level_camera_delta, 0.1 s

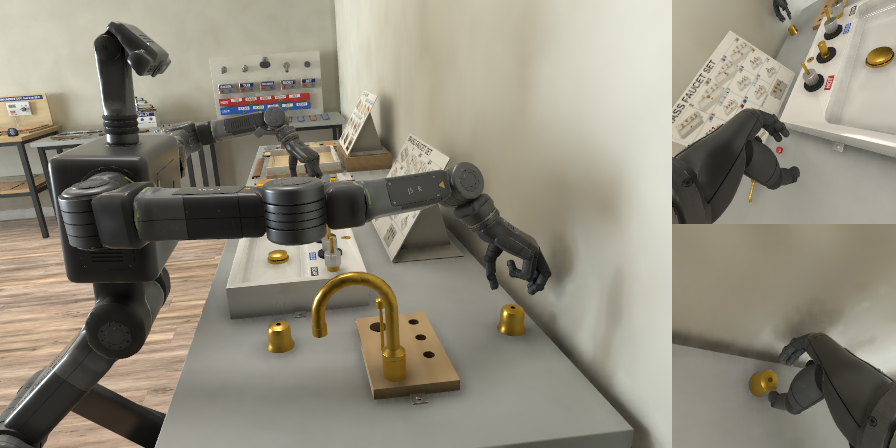R 307 425 814, 1 100 0, 96 0 -29, 50, tips 15 14 124, 24 79 125, 6 79 125, -10 40 66, -21 39 60. L -120 368 1444, 0 100 -1, -80 1 60, 49, tips 15 -15 124, 24 -79 126, 6 -79 125, -10 -40 66, -21 -39 59. Base. Camera 519, -2 33 94, 100 6 0

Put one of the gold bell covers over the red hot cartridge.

R500505500500500500500t500500500i500500500m500500500r500500500l500500500 L500500500t500500500i500500500m500500500r500500500l500500499 B500500500
